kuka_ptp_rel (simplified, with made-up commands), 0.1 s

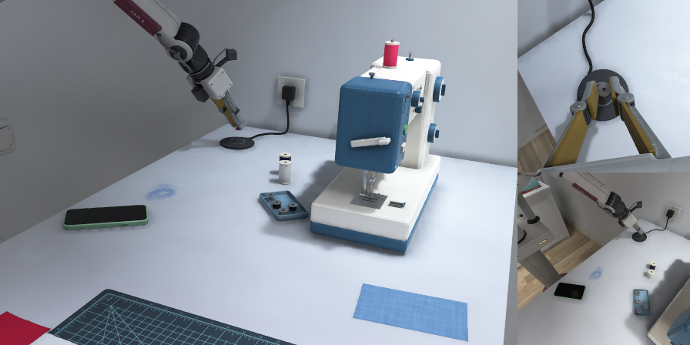R joints -46 56 77 44 16 121, 524 598 830, 26 55 -79, 91 -42 1, 19. Camera 1181 -750 1254, -37 86 -36, 91 41 3

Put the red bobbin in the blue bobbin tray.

PTP_REL {A1 1.81, A2 -0.70, A3 0.24, A4 -0.96, A5 1.08, A6 0.37}
GRIP(15.3)
